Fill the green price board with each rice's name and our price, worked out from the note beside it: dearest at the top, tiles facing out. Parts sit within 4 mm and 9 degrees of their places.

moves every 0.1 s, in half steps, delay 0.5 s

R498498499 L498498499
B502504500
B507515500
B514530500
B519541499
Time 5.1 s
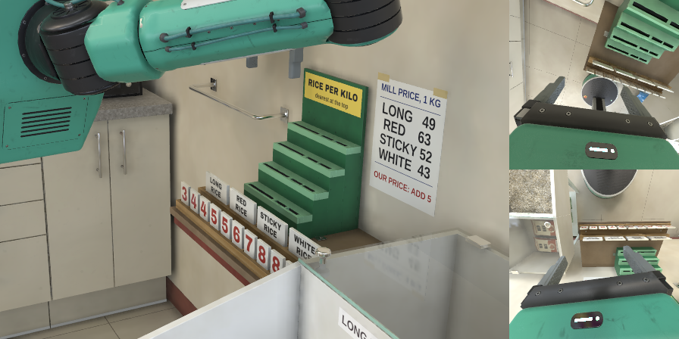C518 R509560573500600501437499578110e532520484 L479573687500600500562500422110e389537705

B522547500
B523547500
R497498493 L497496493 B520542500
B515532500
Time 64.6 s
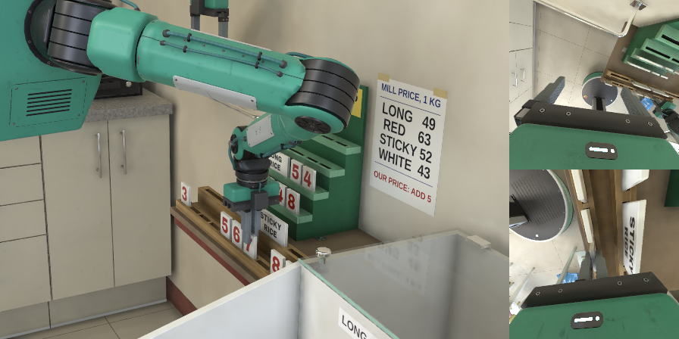C518 R502656600501600500588500548007e526560521 L471573721500600500562500422110e381537738

R516420519e503468502
R531430536e508468520
R546446554
R551456563
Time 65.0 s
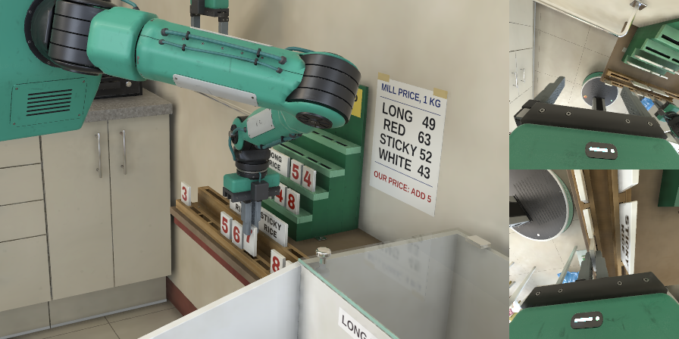C518 R502649600501600500588499548007e526556519 L471573721500600500562500422110e381537738

R552458565
R554460567
R554462567
R552464565e508482562
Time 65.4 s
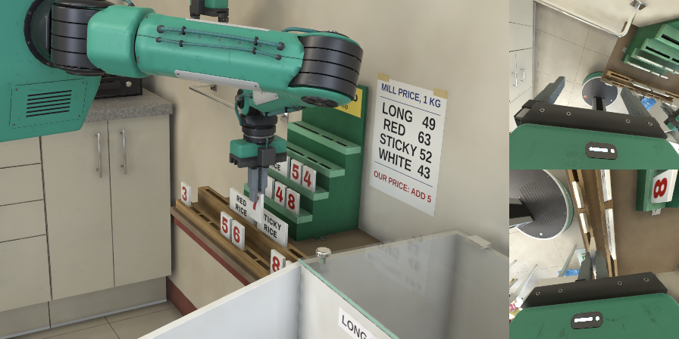C518 R506632605500600500588499548007e527548519 L471573721500600500562500422110e381537738

R555466568
R557470569
R554474569
R549480566
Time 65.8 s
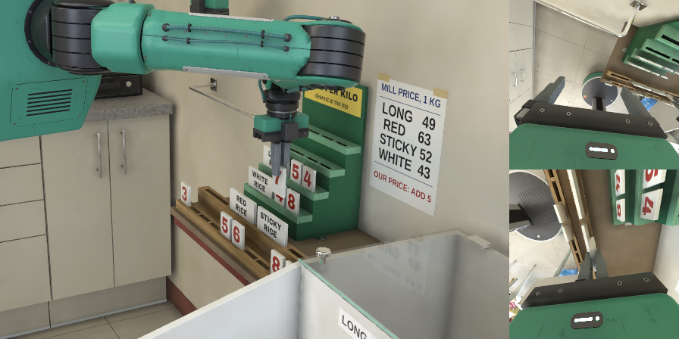C518 R518623619500600500588500548007e529545530 L471573721500600500562500422110e381537738

R545486558
R534496543
R519502528
R507504515
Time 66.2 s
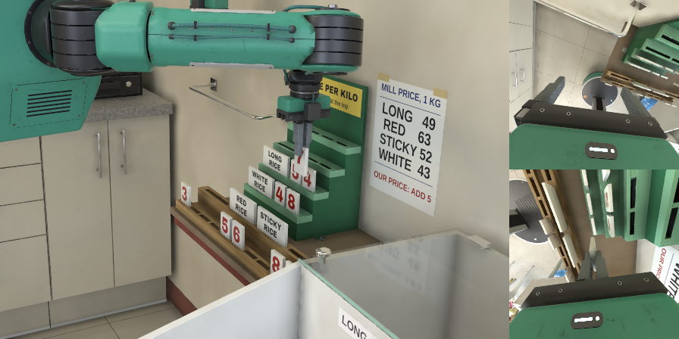C518 R531616634500600500588500548007e531542543 L471573721500600500562500422110e381537738

R502502504
R500500500
hold
hold
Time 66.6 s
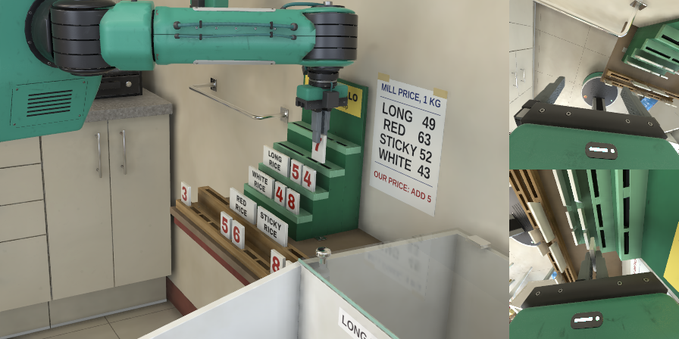C518 R541613647500600500588500548007e530542555 L471573721500600500562500422110e381537738

hold
hold
R498498499
hold
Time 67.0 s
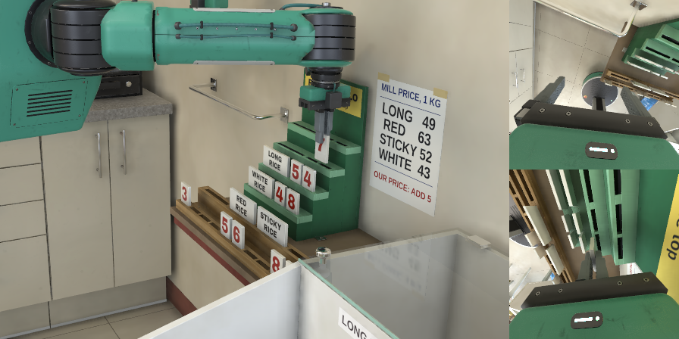C518 R542614649500600500588500548007e530543558 L471573721500600500562500422110e381537738

hold
R506504502
R514508505
R509510504
R503510502
R500512500
R500516497
R498520496
R497520498
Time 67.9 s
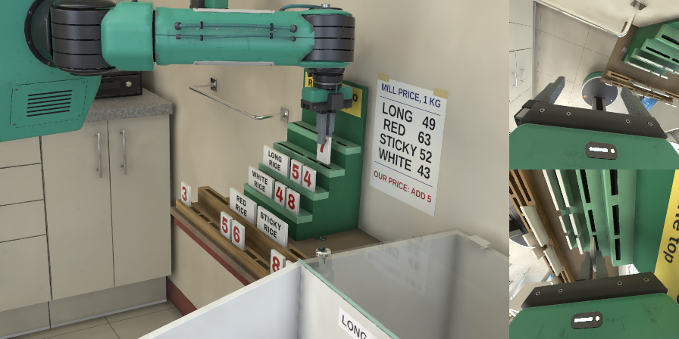C518 R544615650500600500588500548007e530543559 L471573721500600500562500422110e381537738

R498512499
hold
hold
hold
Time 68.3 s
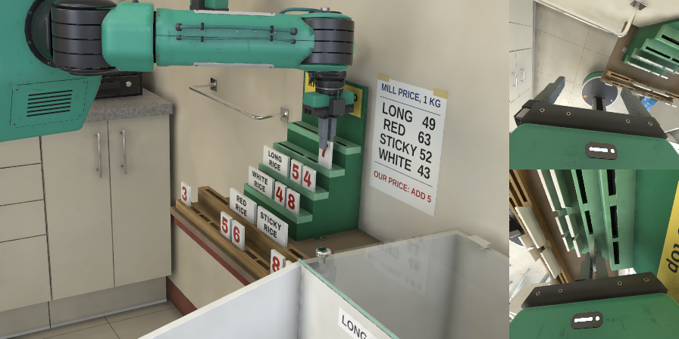C518 R545618651500600500588500548007e529545560 L471573721500600500562500422110e381537738

hold
hold
R497500498
hold
hold
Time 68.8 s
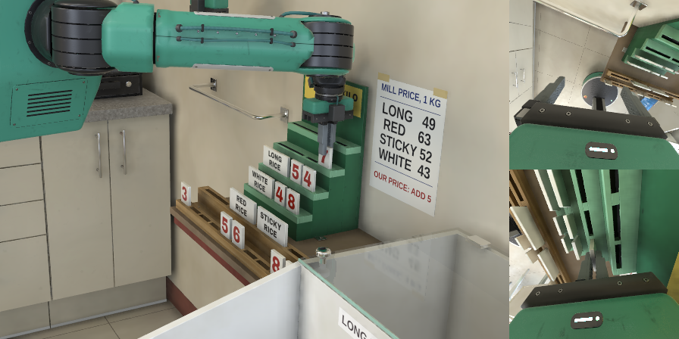C518 R545621651500600500588500548007e529547560 L471573721500600500562500422110e381537738

hold
R500500497500500500517
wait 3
R497482498
R498456499
R484448491e502472494
R456460476e504476476
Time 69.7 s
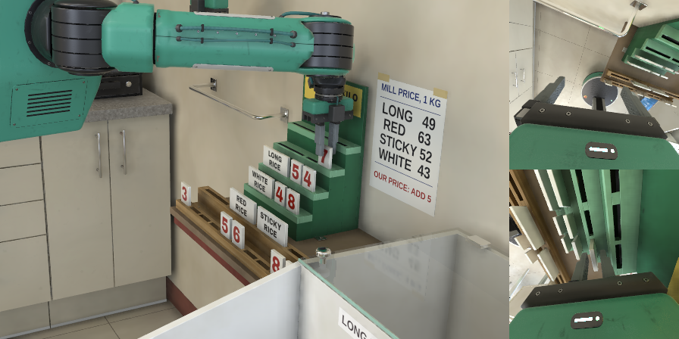C518 R545622650500600500588500548024e529547560 L471573721500600500562500422110e381537738

R432486465e504492469
R418512460e504504466
R415530458e502510472
R415538458e501516481
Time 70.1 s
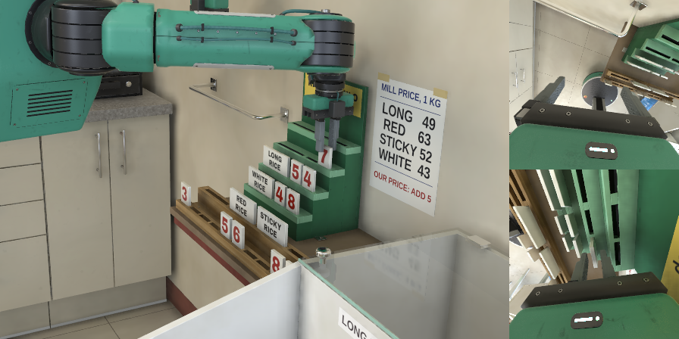C518 R545617650500600500588499548024e530545559 L471573721500600500562500422110e381537738

R415544461e501518481
R419548463
R419552463
R421556462
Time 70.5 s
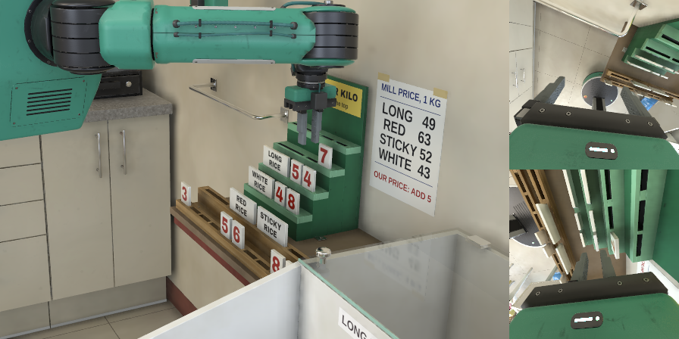C518 R531614644501600501588499548024e530542552 L471573721500600500562500422110e381537738

R424560466
R425564467
R435560474
R449556479
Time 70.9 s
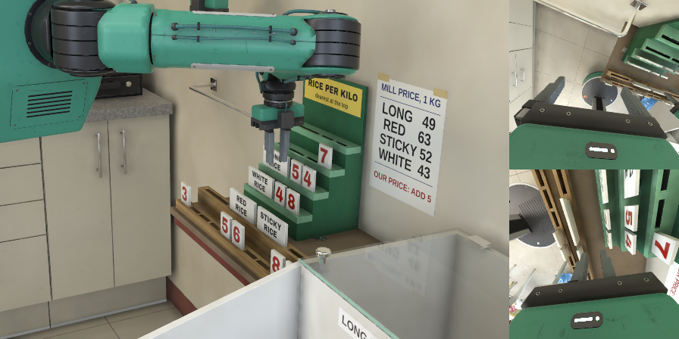C518 R513624636501600500588499548024e531545547 L471573721500600500562500422110e381538738

R463542487e495524514
R479524492
R491510496
hold
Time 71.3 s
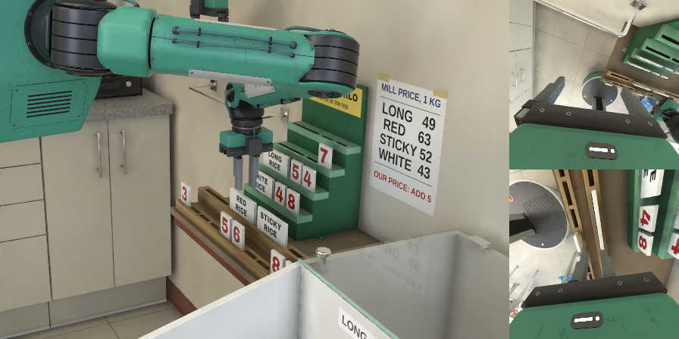C518 R497638628501600500588499548024e530553547 L471573721500600500562500422110e381538738

hold
R498498499
hold
hold
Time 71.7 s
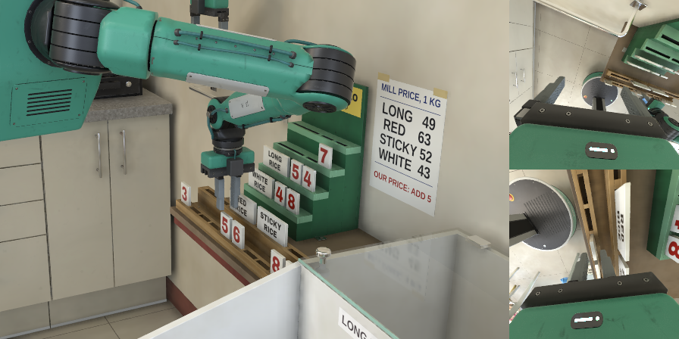C518 R489648625501600500588499548024e529559549 L471573721500600500562500422110e381537738

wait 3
R498514499
R501530498
R501534498
R498528499
R497518498
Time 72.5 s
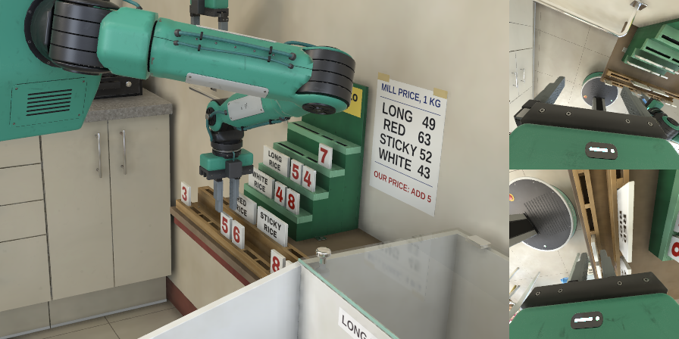C518 R488648625501600500588500548024e529559549 L471573721500600500562500422110e381537738

R498508499
hold
hold
R498498499502500501482
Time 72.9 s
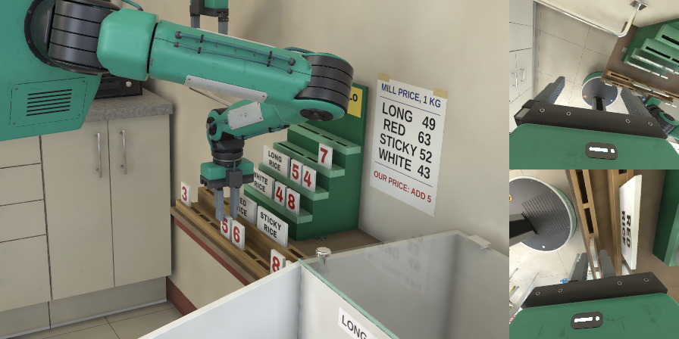C518 R488654625500600500588500548024e528562550 L471573721500600500562500422110e381537738

hold
hold
hold
hold
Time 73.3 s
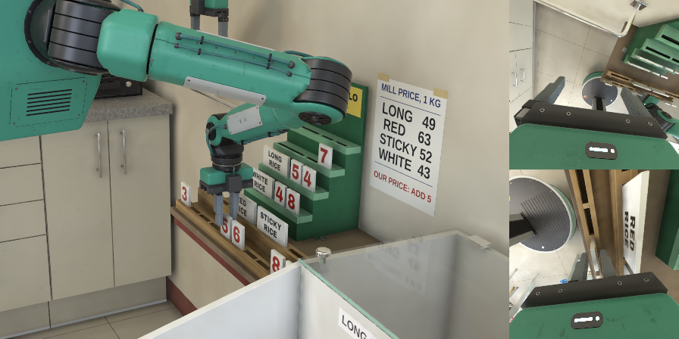C518 R488656625501600500588500548024e528564550 L471573721500600500562500422110e381537738

hold
R498484499
R501466498
R501442498
R503424502e507454500
R521420515
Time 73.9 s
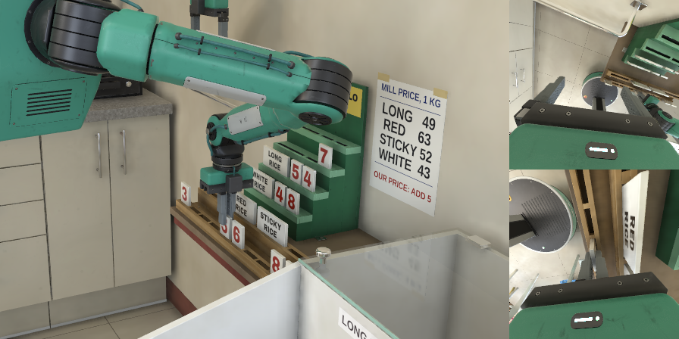C518 R488656625500600501588500548007e528564550 L471573721500600500562500422110e381537738

R541420529
R556428542
R563438549
R567446551
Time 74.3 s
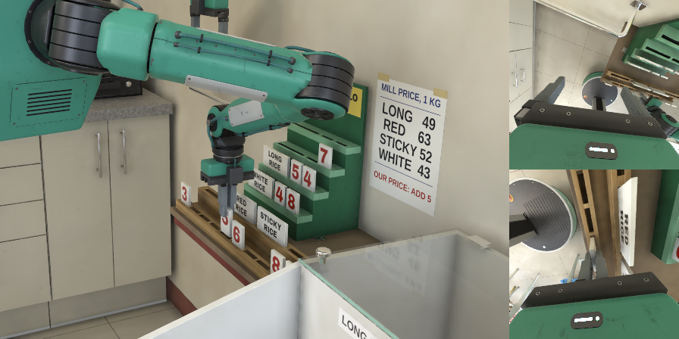C518 R488649625500600501588500548007e529560548 L471573721500600500562500422110e381537738

R571448552
R573452553
R572456555
R573462556e495484545
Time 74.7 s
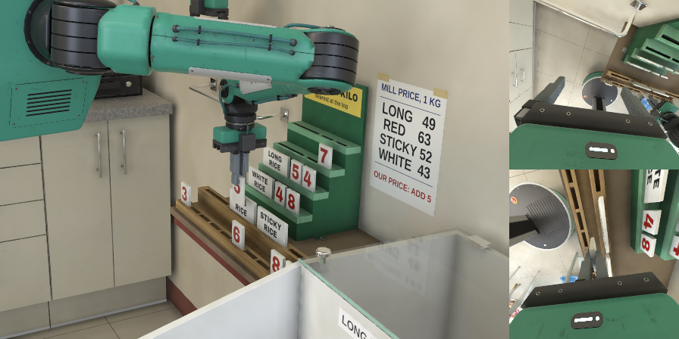C518 R497632631500600501588500548007e530550548 L471573721500600500562500422110e381537738

R573466556e493484551
R568472552
R558484546
R543496532
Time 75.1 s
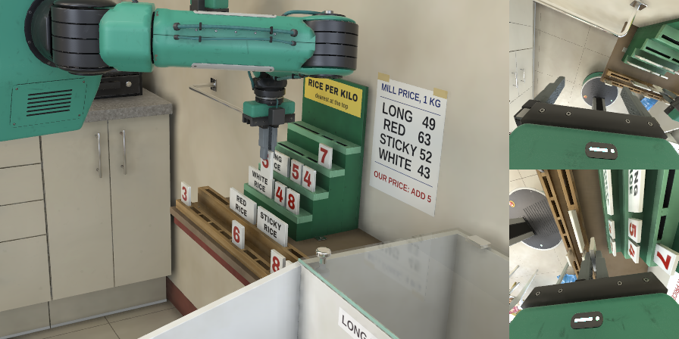C518 R512621643499600501588500548007e530545553 L471573721500600500562500422110e381537738

R525502520
R513504509
R505502503
hold
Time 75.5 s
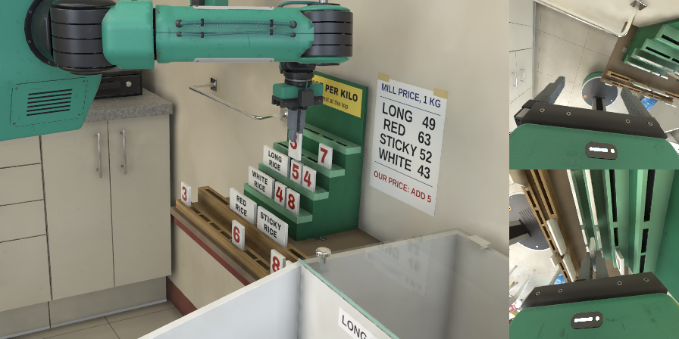C518 R528613655499600501588500548007e529542563 L471573721500600500562500422110e381537738

hold
R500500497
hold
hold
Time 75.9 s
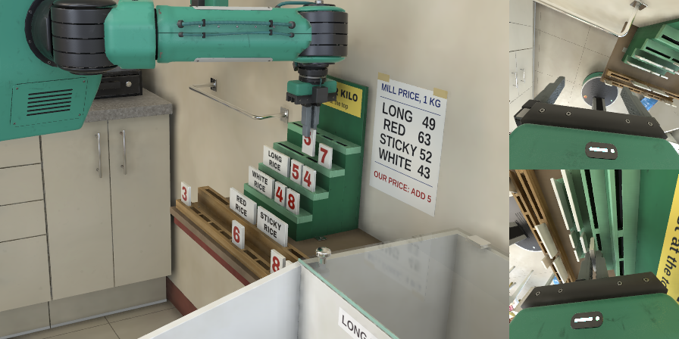C518 R535613661499600501588500548007e528543568 L471573721500600500562500422110e381537738

hold
hold
hold
hold
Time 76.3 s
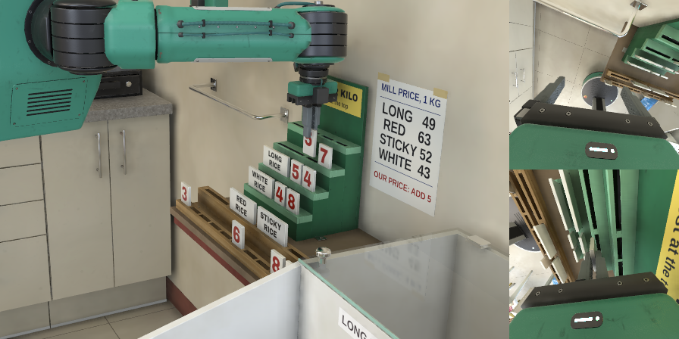C518 R536614661500600501588500548007e528543569 L471573721500600500562500422110e381537738

R505502503
R510508507
R508510506
R504508501
R500512497
R497518498
R497520498
R498520499
